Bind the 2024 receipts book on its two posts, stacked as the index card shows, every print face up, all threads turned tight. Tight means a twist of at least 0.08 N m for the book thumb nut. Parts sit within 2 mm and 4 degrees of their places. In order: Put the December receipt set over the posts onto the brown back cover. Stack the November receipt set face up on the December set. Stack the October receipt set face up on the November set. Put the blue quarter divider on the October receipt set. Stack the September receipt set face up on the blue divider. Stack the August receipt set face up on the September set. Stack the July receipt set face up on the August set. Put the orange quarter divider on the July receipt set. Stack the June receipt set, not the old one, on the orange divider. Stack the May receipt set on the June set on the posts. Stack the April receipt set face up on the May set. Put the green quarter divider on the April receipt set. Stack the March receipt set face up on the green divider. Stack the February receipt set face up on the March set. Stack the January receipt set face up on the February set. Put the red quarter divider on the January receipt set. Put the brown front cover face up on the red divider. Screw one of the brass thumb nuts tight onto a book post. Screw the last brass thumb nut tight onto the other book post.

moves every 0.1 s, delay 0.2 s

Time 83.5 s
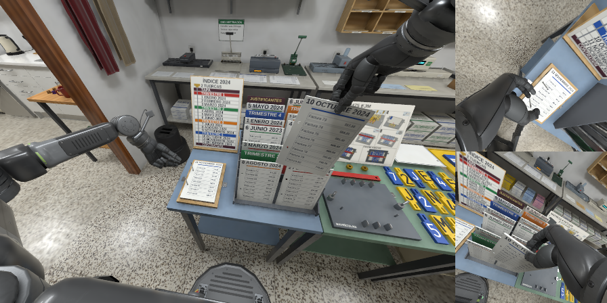C545 R559543331483598490523514596000t515541624i524555625m506554625r490542556l478542551e620528271 L447617357586548481541414469032t515477624i524430625m506429625r490460566l479460559e377561289 E508545

R452516516488505510500 L519465497512514490500
R453516516488505510500 L520466497512514490500
R454516516489505510500 L520466497512513490500
R453516516489505510500 L520466497512513490500
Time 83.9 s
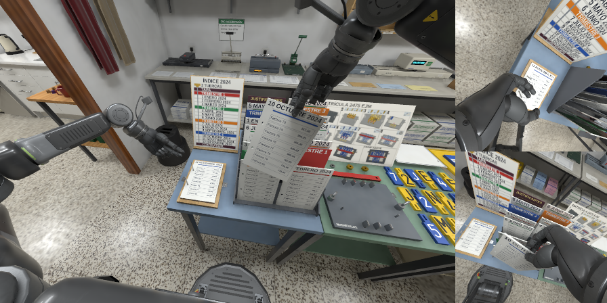C545 R539550337469592474527534590000t515540624i524555625m506554625r490542556l478542551e608527285 L454602355587540471521417449032t515477624i524430625m506429625r490460566l478461560e376560288 E508545

R454516515489505510500 L520466497512513490500e504498506
R456515515489505510500 L520466497511514490500e506497509
R461513513490504509500t501521491r500501499 L520466497511513490500e506498509
R470511510492503507500 L520468497511513490500e507499510
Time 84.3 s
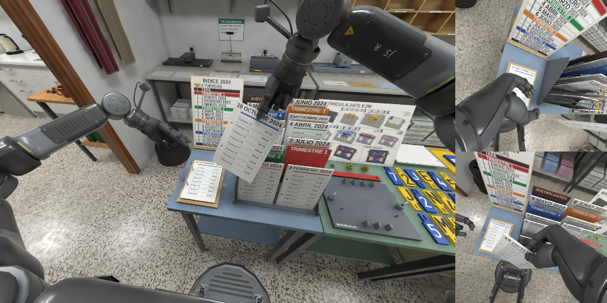C545 R519557344455581462527552581000t515540624i524555625m506554625r490542556l478542551e595531296 L461589354585534461499425434032t515477624i524430625m506429625r490460566l478461560e377560289 E508545

R481506505495502504500 L518471497510511491500e507502509
R492501501 L515476497508509493500e507501509
R499499499500501501500 L510484497505506496500
hold
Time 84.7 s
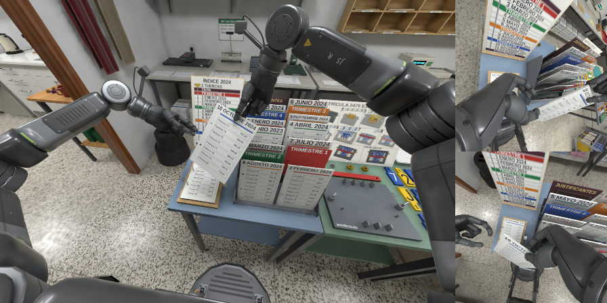C545 R506561348446571455525564573000t515540624i524555625m506554625r490543556l478542551e584534302 L469576353582529450477438425032t515477624i524430625m506429625r490460566l478461560e380560293 E508545

hold
hold
L500499499
L502499499t500499500i500502500m500503500
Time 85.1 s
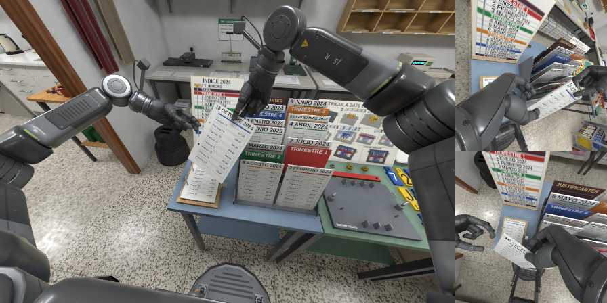C545 R505561349445571456525564573000t515540624i524555625m506554625r490543556l478542551e584534302 L471572353580529447470442424032t515477624i524430625m506429625r490460566l478461560e381559295 E508545

L508503497499501498500t500497500i500504500m500505500
L515507494498502496500i500504500m500505500
L518508492498502495500t500497501i500505500m500505500
L517507492498501496500t500497501i500505500m500505500
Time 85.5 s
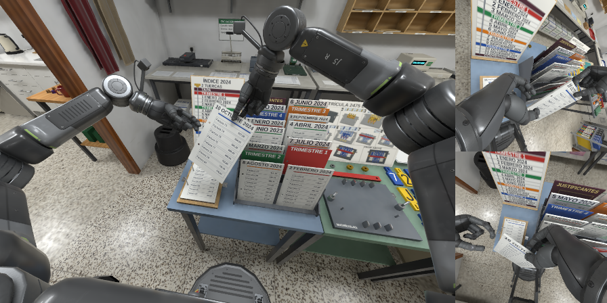C545 R505561349445571456525564573000t515540624i524555625m506554625r490543556l478542551e584534302 L472573353580527447470442424029t515476624i524431625m506432625r490460566l478461560e382560295 E508545

L514505492t500496500i500505500m500505500
L511503492500500499500t500495500i500505500m500505500
L507500494t500495500i500505500m500505500
R501499498 L504499496t500495500i500505500m500505500
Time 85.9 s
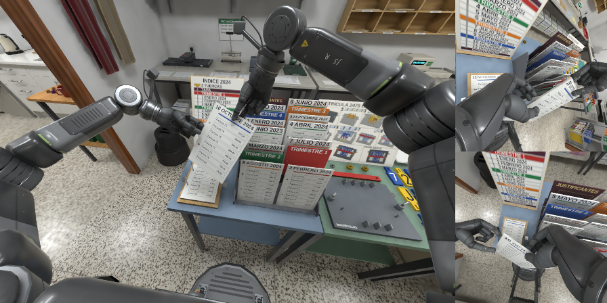C545 R505561349445571456525564573000t515540624i524555625m506554625r490543556l478542551e584534302 L478576350580522444465441427019t515472625i524437625m506438625r490460566l478461560e383563296 E508545

Lt500495500i500505500m500505500
Lt500495500i500505500m500505500
L501499499t500495500i500505500m500505500
Lt500495500i500505500
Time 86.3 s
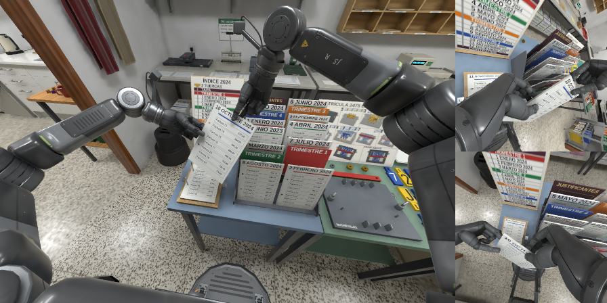C545 R505561348445571456525564573000t515540624i524555625m506554625r490543556l478542551e584534302 L480576349580521444465442427007t515466625i524443625m506444626r490460566l478461560e383563296 E508545

Lt500496498i499502499m500502498
Lt501489496i498504498m500505497r500499498l501499498
Lt502483493i498506496m499507495r500500497
L502499498t502483494i498508497m499508496l501499497
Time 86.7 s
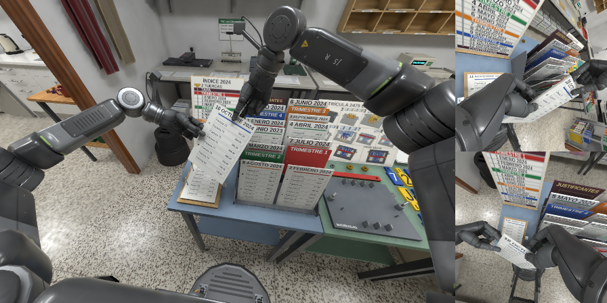C545 R505561348445571456525564573000t515540624i524554625m506554625r490543556l478542551e584535302 L480577349580521444465442427001t515463625i524447626m506447626r490460566l478461560e383563296 E508545

Lt502483494m499509496r500500497
Lr500500497l501500498
Lr500500497l500500498
Lr500500497l500500498
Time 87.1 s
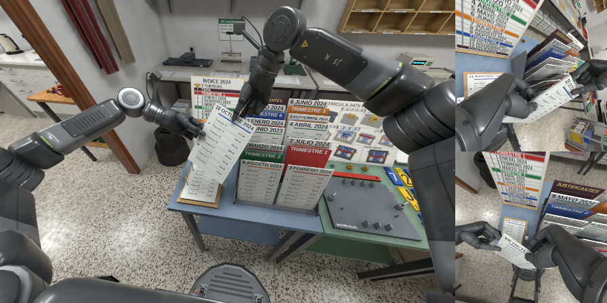C545 R505561348445571456525564572000t515540624i524555625m506553625r490543556l478542551e584535302 L480577349580521445465442427000t515462624i523447625m506448625r490460562l479460556e383563296 E508545

Rt500521491m499491496
Rt500511496i499495498m500495498 L501499498r500499497l500499498
R500500498t501500500i500499500m501500500 L500500498
Rt500499500i500501500m500501500 L499501497
R500501498t500499500i500502500m500502500 L498502496r500499499l500499498
R502498499t500499500i500503500m499502500 L497503495
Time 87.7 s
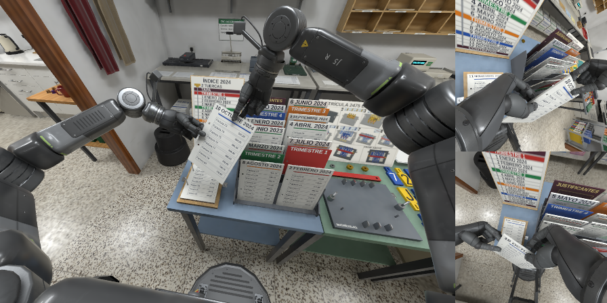C545 R505561348445571456525564572000t515540624i524555625m506554625r490543556l478542551e584535302 L480577348580521445465442427000t515462624i523448625m506448625r490459558l478459553e383563296 E508545

R505494501t500498500i500503500m500503500 L496506494
R509489505501499500500t500495500i500505500m500505500r500499504l500498502 L493510493499500500500r500499499
R514486510503499498500i500503500l501497503 L489516492497499500500
R516487513506498496500r500498507l501498505 L487520494493497501500
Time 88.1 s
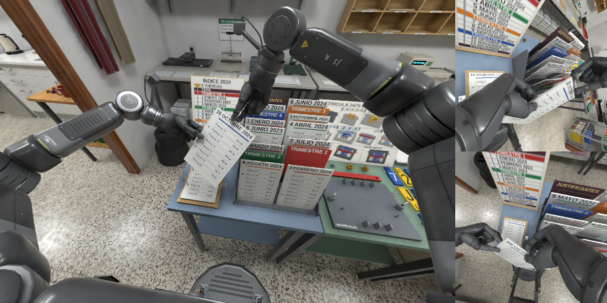C545 R505561348445571456525564572005t515537625i524557625m506556626r490543556l478542551e584534302 L479578347580521445465442427000t515462624i523447626m506448625r490458557l478458551e381564294 E508545

R516492514511497492500 L487522498489494501500
R516498515514497490500r500501503 L488522502485493501500
R517499515516496489500r500500502l500500502 L489523504483492501500
R517500515516496489500r500500502 L490523504483492502500
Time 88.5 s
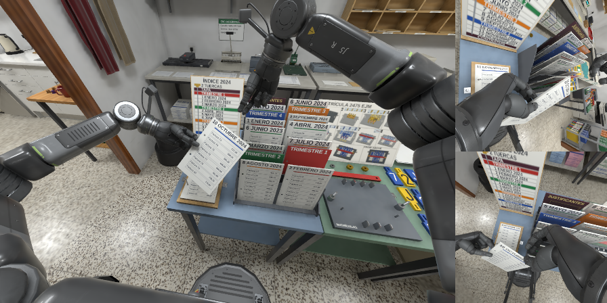C545 R511557354451577460526557578013t515533625i524561625m506561626r490541563l479539556e583531302 L473586346583517446468435431000t515462624i523447626m506449625r490458556l478458551e379566290 E508545

R516500515516496489500l500500502 L490522504483492502500
R516500515516496490500r500499501l500500502 L489522504483492502500t500483494m499506497r500499500
R516500515516496490500r500499501 L489523504483492502500e501502501
R516501514515496489500 L489523504483492501500e501503500
